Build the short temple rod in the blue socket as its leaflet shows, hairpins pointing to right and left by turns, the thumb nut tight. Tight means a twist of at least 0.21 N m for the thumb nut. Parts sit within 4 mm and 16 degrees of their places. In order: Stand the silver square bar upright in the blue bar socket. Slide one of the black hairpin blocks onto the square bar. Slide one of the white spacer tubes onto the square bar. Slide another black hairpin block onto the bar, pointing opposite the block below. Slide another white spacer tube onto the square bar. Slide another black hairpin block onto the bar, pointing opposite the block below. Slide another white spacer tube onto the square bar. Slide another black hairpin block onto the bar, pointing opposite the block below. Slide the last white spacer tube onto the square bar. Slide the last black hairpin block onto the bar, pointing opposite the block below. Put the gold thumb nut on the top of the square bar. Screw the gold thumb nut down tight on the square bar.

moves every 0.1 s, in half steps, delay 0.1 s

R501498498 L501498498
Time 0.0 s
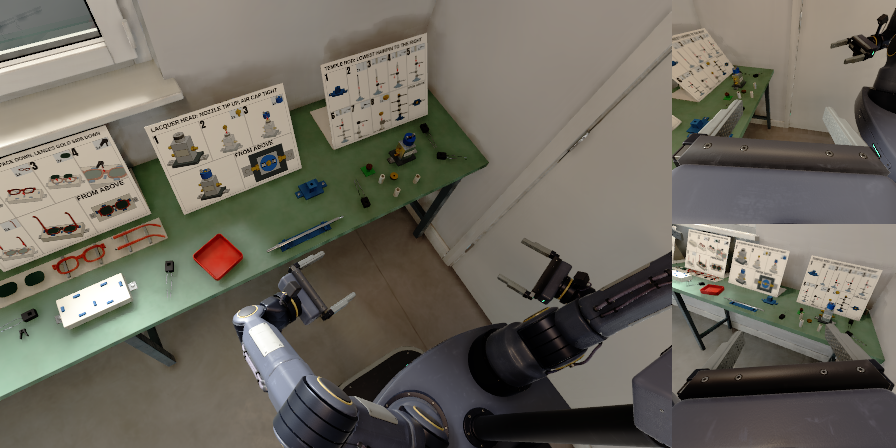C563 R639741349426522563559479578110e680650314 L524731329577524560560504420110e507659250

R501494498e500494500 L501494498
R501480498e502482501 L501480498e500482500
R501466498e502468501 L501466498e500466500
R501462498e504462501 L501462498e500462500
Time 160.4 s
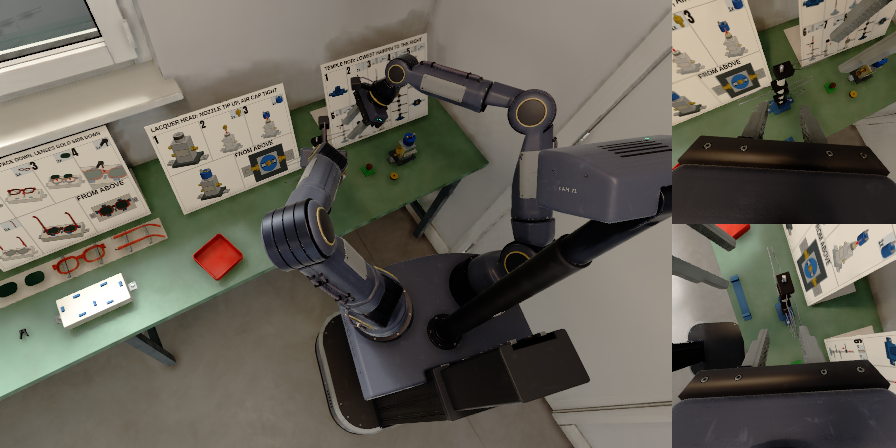C563 R535731436453588493479497598040e628661400 L516736415500580560600502499042e495646317

R588476501503536508500 L576566535480516507503
R588476501501536507500 L578568536480516507500
R587478503502538505500 L577568533481516505500
R585484502502538505500e561464445 L577566533481516505500
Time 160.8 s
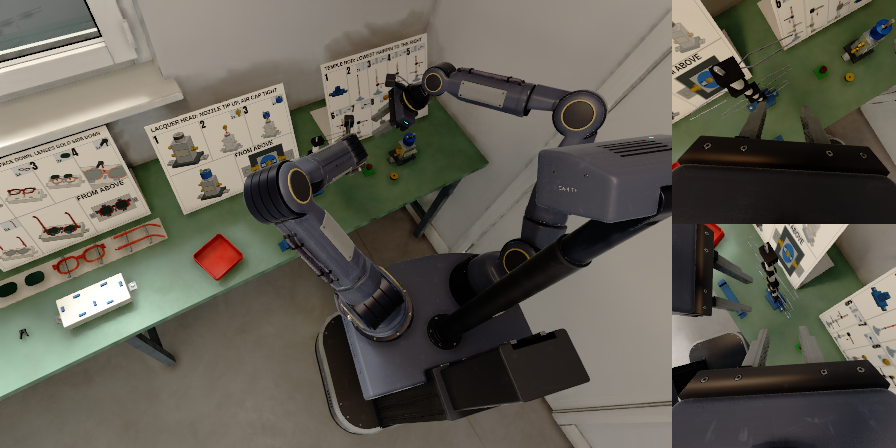C563 R553726437449585508505494600040e643650389 L531750422502588548599505487045e490657342

R588490501501538507504 L576568535479516504500
R585502502501538507500 L576566535479516504500
R585512504501538507500 L576568535479516504500
R583524503503538508500 L576568535481516505500e542576599
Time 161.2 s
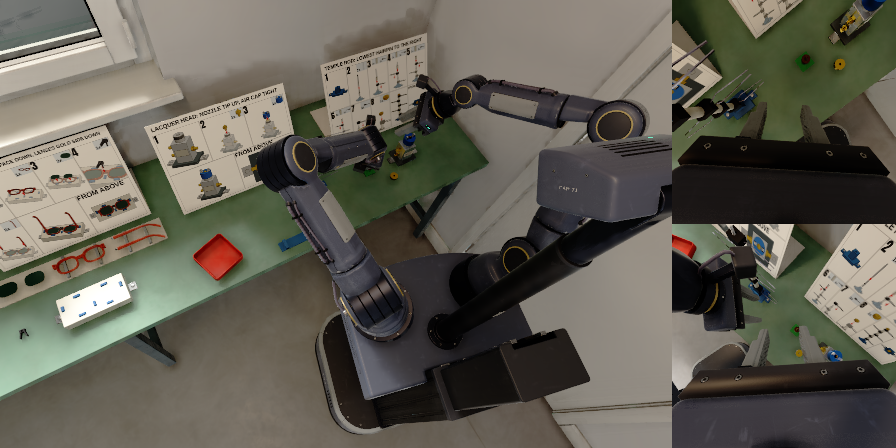C563 R571727438449583523533494594040e654644377 L547765430504594533597505475045e495670365

R583532503503538508504 L574566536481516505504
R582538501502538505497 L575566534481516505500
R582538501502538505500 L575566534481516505500
R582540501501538507500 L575568534479516504500
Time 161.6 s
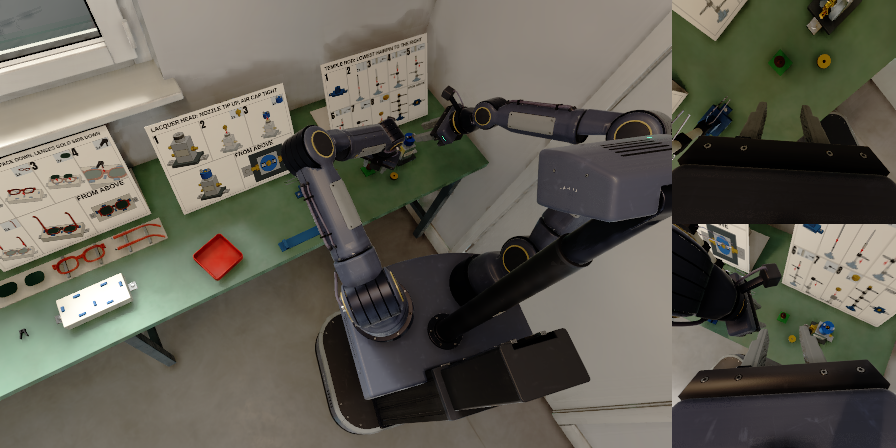C563 R587734439453580538557495582041e658641369 L562779438503598519593504463045e506686382

R583542503503538508500 L574566536479516504505
R583542503501538507500 L570562535481514503500
R582540501502538505500 L563556530485512505500
R580538500502536505500 L549544522488510504500
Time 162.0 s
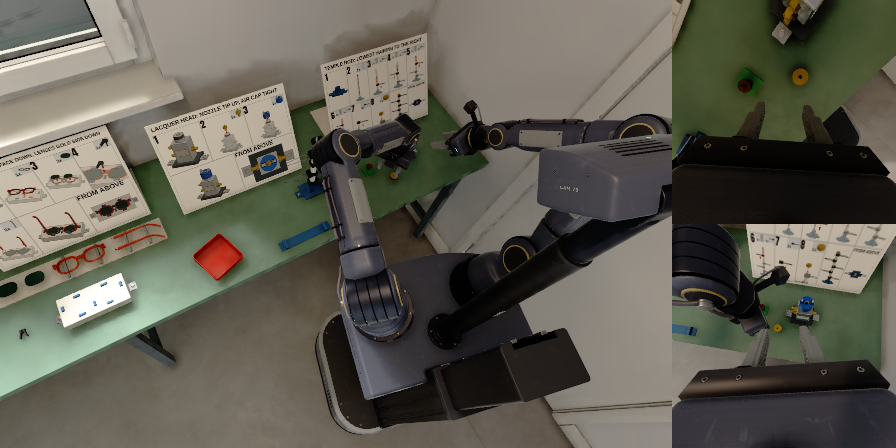C563 R604743440461577551577498563041e659640366 L577792445501600504589501454050e524702393

R574536499502534505500e505504509 L535530514490508503500
R558528500502528505500 L516514509
R541520499501520503500
R520510497
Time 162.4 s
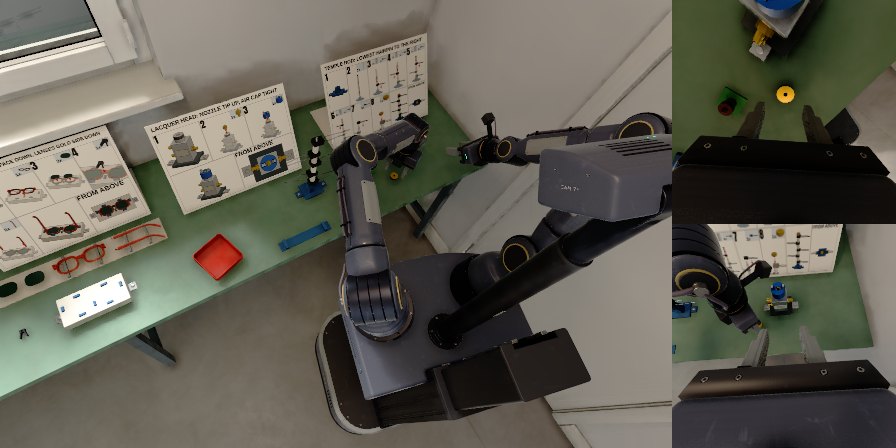C563 R617749440469574559588500547041e661641368 L581796447500600499587500450050e531708395

hold
hold
hold
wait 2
R496498499 L498498499
